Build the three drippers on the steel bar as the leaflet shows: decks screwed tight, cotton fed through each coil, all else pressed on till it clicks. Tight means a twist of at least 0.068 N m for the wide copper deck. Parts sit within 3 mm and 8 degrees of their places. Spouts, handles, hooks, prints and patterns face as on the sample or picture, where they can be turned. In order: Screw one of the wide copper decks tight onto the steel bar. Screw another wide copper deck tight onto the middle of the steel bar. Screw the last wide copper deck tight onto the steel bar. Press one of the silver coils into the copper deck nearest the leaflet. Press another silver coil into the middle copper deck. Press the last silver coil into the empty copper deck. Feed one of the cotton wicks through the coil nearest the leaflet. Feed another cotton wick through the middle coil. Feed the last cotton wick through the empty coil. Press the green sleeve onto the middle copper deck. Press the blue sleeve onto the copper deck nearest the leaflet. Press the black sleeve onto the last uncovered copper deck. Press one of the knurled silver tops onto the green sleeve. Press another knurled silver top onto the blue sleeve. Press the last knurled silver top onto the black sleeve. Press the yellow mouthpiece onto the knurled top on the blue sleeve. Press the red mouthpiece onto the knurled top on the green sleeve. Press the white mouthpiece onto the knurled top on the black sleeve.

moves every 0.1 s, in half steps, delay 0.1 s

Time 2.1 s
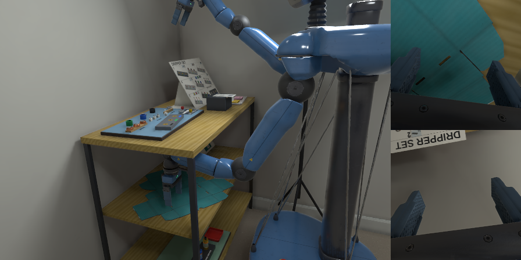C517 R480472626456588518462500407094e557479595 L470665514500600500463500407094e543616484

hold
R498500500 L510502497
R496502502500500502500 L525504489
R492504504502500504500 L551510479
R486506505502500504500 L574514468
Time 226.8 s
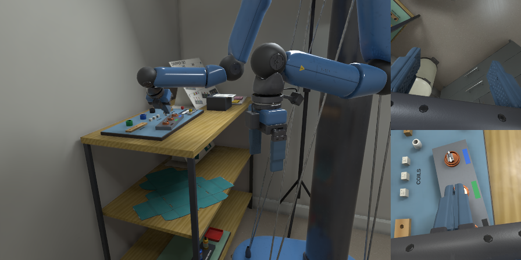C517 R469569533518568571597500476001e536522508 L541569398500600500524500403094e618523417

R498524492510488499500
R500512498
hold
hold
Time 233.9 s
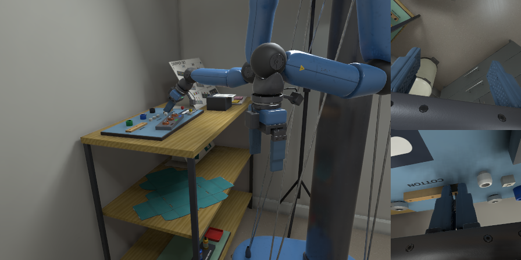C517 R461578582440577524463500407009e559526520 L541569398500600500524500403094e618523417

R502500500500500500491
hold
R500500500
hold
hold
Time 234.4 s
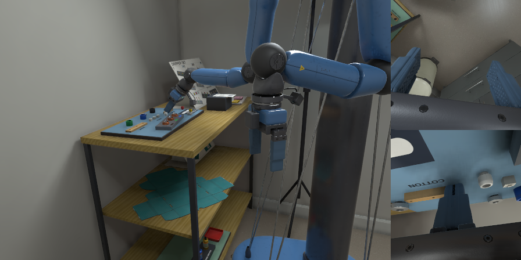C517 R461578583440577524463500407001e559526520 L541569398500600500524500403094e618523417

hold
R500484500
R500470494498504496500
R502468470491516484500
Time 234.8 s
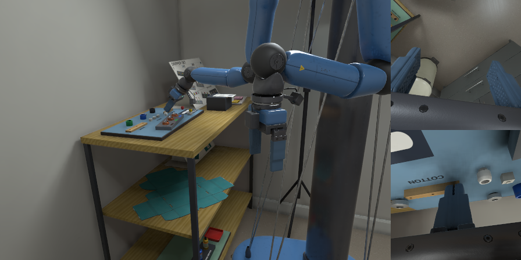C517 R461575582442577524461500408001e559526520 L541569398500600500524500403094e618523417

R505472446484530467500
R508480432474542459500
R508490426466550454500
R506496428460552454500
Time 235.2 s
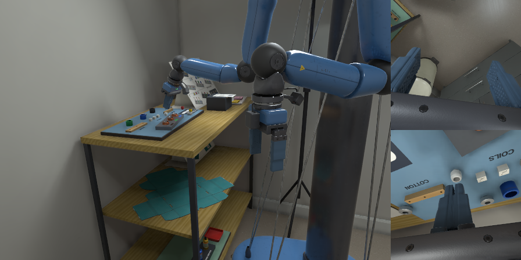C517 R463571568473594521436499423001e550525522 L541569398500600500524500403094e618523417

R506496430456552458500
R508496432452550463500
R508496432448550467500
R507496434443550473500
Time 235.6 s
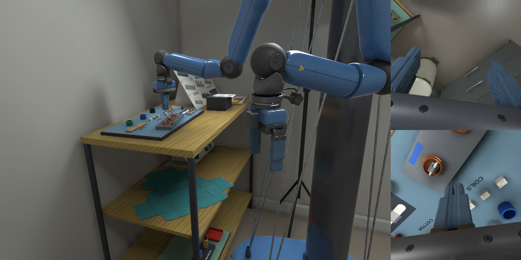C517 R464570553504599491412499453001e535521528 L541569398500600500524500403094e618523417

R507494434441552479500
R510494430441552483500
R508496428440550489500
R508498428444546495500
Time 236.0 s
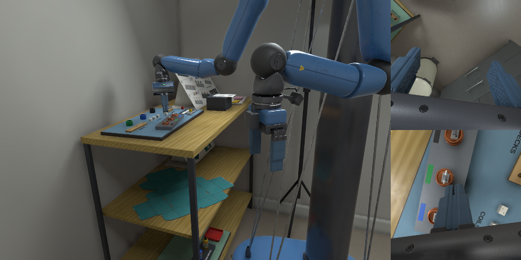C517 R466569538505585448400500490001e534519532 L541569398500600500524500403094e618523417

R508500432450542501500
R507508446462534504500
R504514462474524503500
R501514480486512501500
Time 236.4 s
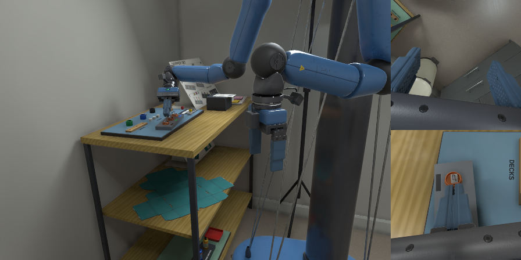C517 R467571527488566426401500516001e542523529 L541569398500600500524500403094e618523417

hold
R500504500
hold
hold
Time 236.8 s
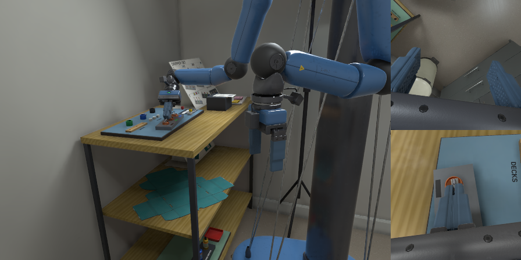C517 R467572526487564425402500518001e543523529 L541569398500600500524500403094e618523417

hold
R500500498
R500500494
R498500492
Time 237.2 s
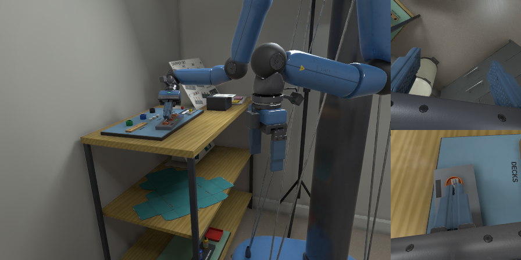C517 R467572525487564425402500518001e543523528 L541569398500600500524500403094e618523417

R498498494
R498498492
R499500490
hold
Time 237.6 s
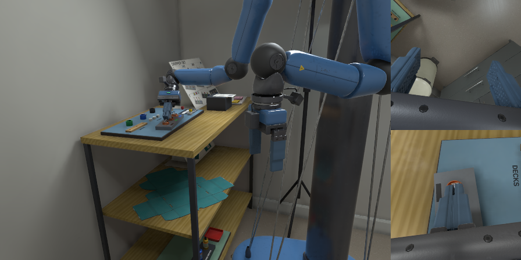C517 R467572523487565425402500518001e543523528 L541569398500600500524500403094e618523417

R500500498
hold
hold
R498500492
R499500486
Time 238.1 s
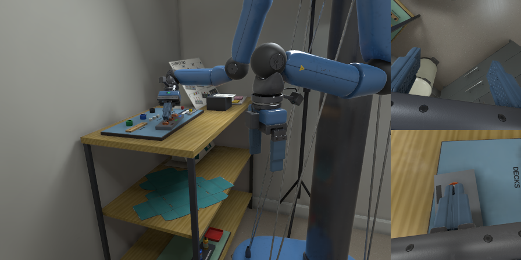C517 R467572523487564425402500518001e543523527 L541569398500600500524500403094e618523417

R499500488
R498500492
R498500494
hold
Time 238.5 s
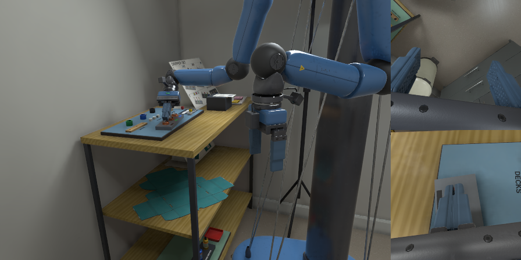C517 R467572521487565425402500518001e544523527 L541569398500600500524500403094e618523417

hold
R500500496500498502510
R500500496500498502508
R500500496498500500500
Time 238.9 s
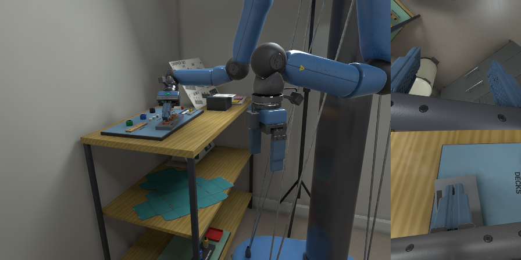C517 R467572521487565425401500517001e544523527 L541569398500600500524500403094e618523417

hold
hold
hold
R500498504
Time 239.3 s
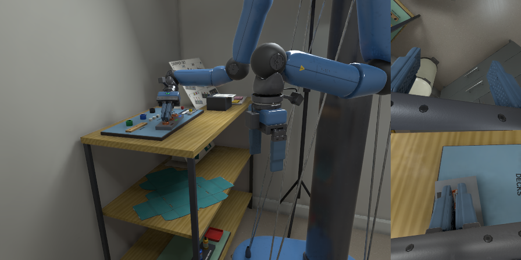C517 R467572520487564424401500517008e544523527 L541569398500600500524500403094e618523417

R501496510
R503494516
R503490518
R503486518
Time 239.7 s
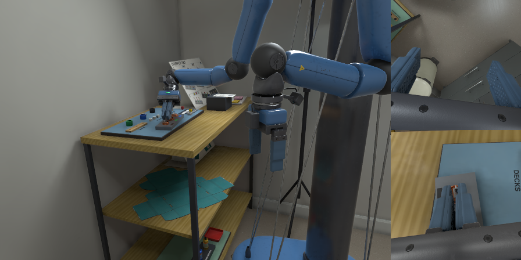C517 R467571523487564424401500517008e543523528 L541569398500600500524500403094e618523417

R503486516
R503490512
hold
hold
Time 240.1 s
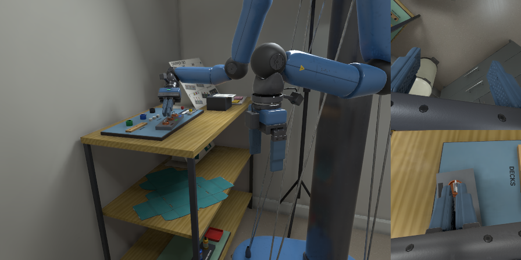C517 R468569526487564424401500517008e543523529 L541569398500600500524500403094e618523417

hold
R482502503508488498531
R464502508516474499500
R443502515528456499500
R429506518540442502500
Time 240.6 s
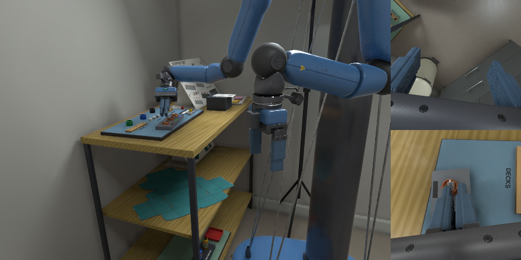C517 R462569527497570429400500503019e531518532 L541569398500600500524500403094e618523417

R425504518546434506500
R431504516545430512500
R435502515541430520500
R437500515539432524500
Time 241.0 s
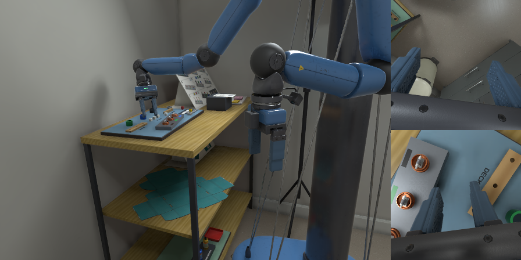C517 R446570531520590461411499454039e509506530 L541569398500600500524500403094e618523417

R435502517537432528500
R435504517530436532500
R439506517523446529500
R447506515515456525500
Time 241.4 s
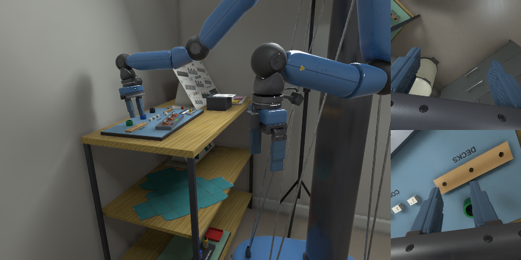C517 R432571534511599493445500417039e503502525 L541569398500600500524500403094e618523417

R463506510509472516500
R480506505505486510500
R490504501502494506500
R496502502500496502500
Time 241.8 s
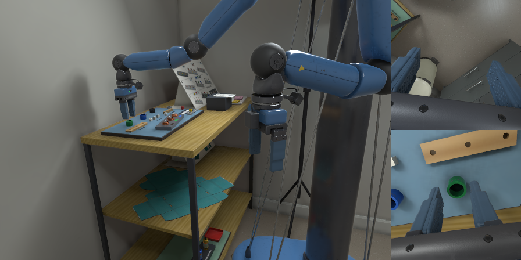C517 R425573535500600500462500408039e503501524 L541569398500600500524500403094e618523417

hold
R500500500
hold
hold
R500508500
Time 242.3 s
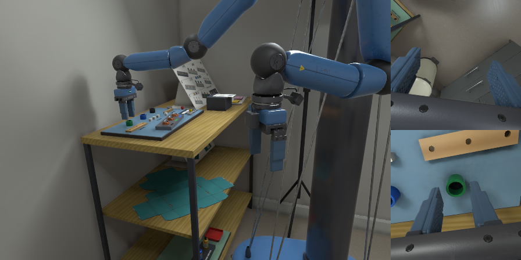C517 R424573536500600500463500407039e502501524 L541569398500600500524500403094e618523417

R502516500
R500522500
R500524500
R500518500
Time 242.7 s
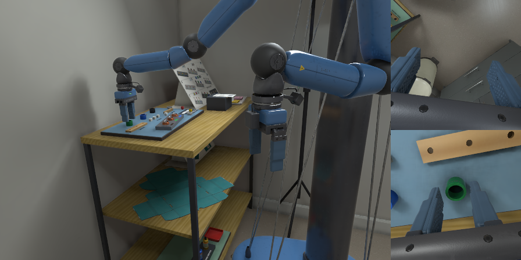C517 R424577536500600500463500407039e501499524 L541569398500600500524500403094e618523417

R500512500
R500506500
R500502500
hold
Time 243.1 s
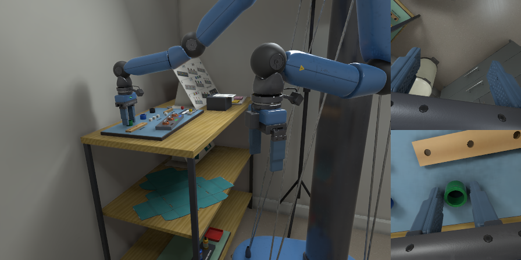C517 R424579536500600500463500407039e500499524 L541569398500600500524500403094e618523417

hold
R500500500500502500461
hold
hold
hold
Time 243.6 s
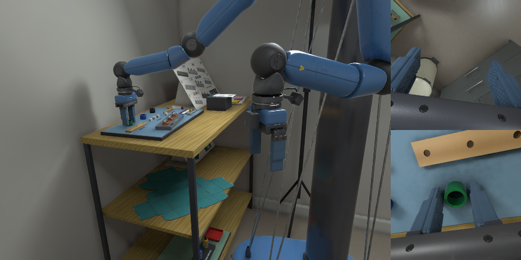C517 R424580536500600500462500407039e500499524 L541569398500600500524500403094e618523417

hold
hold
hold
hold
R502492500
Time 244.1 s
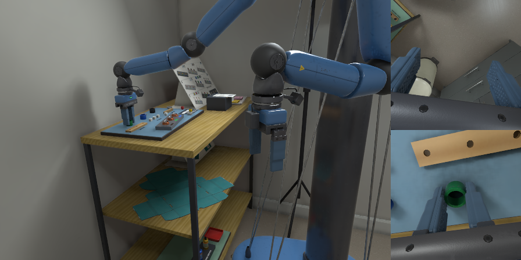C517 R424579536500600500462500407029e500499524 L541569398500600500524500403094e618523417

R506484500
R526478499
R554472501
R580474502
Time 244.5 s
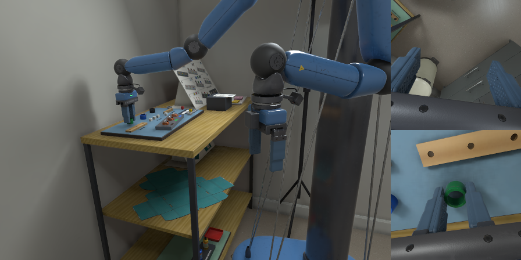C517 R428576536500600500462500407029e509507524 L541569398500600500524500403094e618523417

R594480501
R600484501
R600484501
R596486501
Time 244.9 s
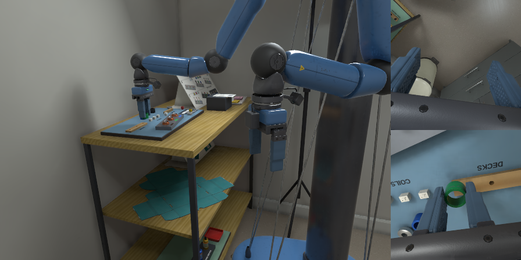C517 R448571536499600500462500408029e529519522 L541569398500600500524500403094e618523417

R588488501
R574490500
R560494501
R538500502
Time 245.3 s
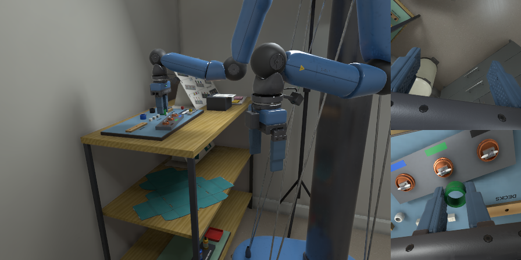C517 R466568537500600500462500407029e544524520 L541569398500600500524500403094e618523417

R520502501
R510502501
R504502500
hold
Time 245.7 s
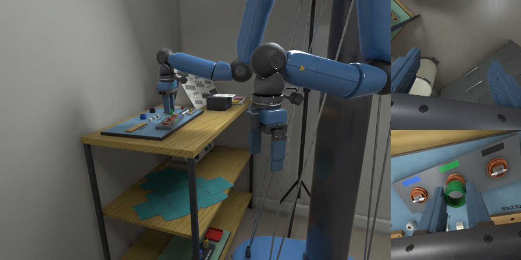C517 R471569537500600500462500408029e547525519 L541569398500600500524500403094e618523417

hold
hold
R500514500
R500526500
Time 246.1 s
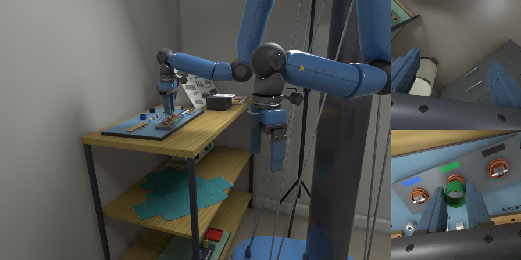C517 R471570537500600500462500408029e547525519 L541569398500600500524500403094e618523417

R500520500
R500510500502498502500
R500508500
R500508498500500500500
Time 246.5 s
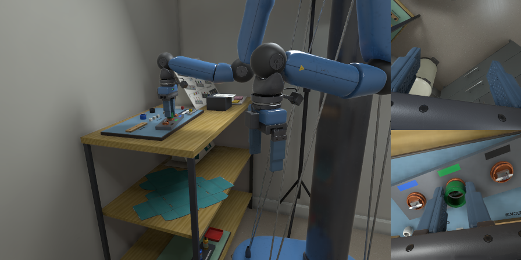C517 R471573537500600500463500407029e548525519 L541569398500600500524500403094e618523417

R500508500
hold
R500502500
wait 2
R500508500500502500500
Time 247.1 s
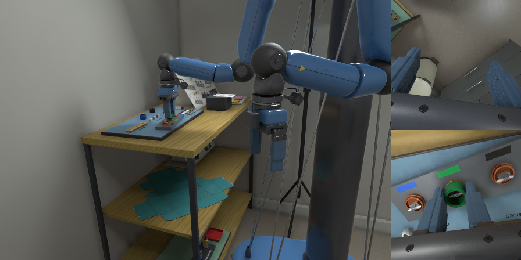C517 R470574537500600500463500407029e548525519 L541569398500600500524500403094e618523417

R502516500500504500500
R502522500500506500500
R502528500
R502532500498504498500
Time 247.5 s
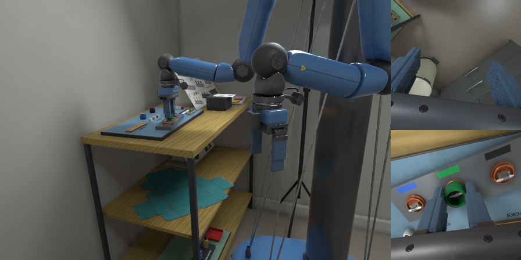C517 R471574537499600501460500408029e548525519 L542569397500600500524500403094e618523417

R502534500
hold
hold
hold
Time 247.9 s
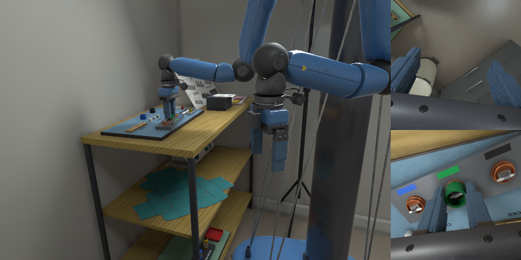C517 R470575537498600500459500409029e548525519 L542569397500600500524500403094e618523417

R502518500498504498500
R500506500500508498510
R500504500500506496508
R500502500
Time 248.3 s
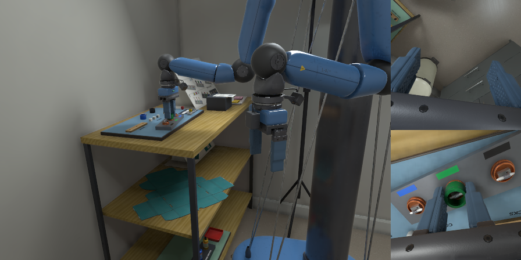C517 R470575537500600500456500410029e548525519 L541569398500600500524500403094e618523417

hold
R500502500500502500500
hold
hold
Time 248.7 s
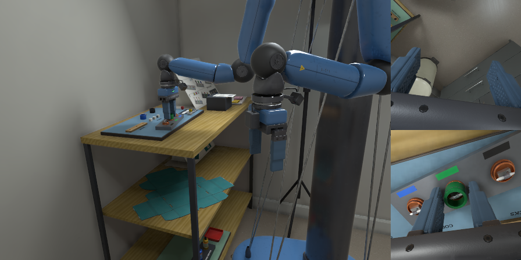C517 R470575537500600500455500411037e548525519 L541569398500600500524500403094e618523417

hold
R500494500500500500503
R500484500
R500474500
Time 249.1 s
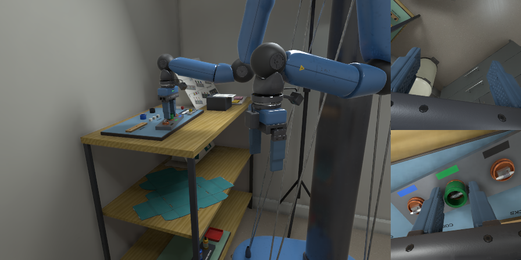C517 R470573537500600500455500411037e548525519 L541569398500600500524500403094e618523417

R498470502
R477474515500498500500
R454484532
R438496545500496500500
